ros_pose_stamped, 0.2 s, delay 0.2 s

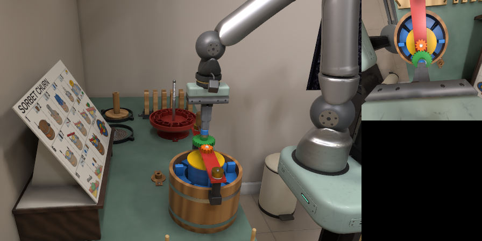R 402 -34 262, 0 0 -100, 100 0 0, 0. Base. Camera 596 734 632, -14 -90 -41, -99 14 3
pose: {position: {x: 0.4020, y: -0.0342, z: 0.2616}, orientation: {x: -0.707, y: -0.708, z: 0.001, w: 0.001}}
gripper: {position: 0.0000}
base: {forward: 0.0000, left: 0.0000, turn_left: 0.000}

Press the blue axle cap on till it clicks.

pose: {position: {x: 0.4026, y: -0.0328, z: 0.3217}, orientation: {x: -0.707, y: -0.708, z: 0.001, w: 0.001}}
gripper: {position: 0.0804}
base: {forward: 0.0001, left: 0.0002, turn_left: 0.000}
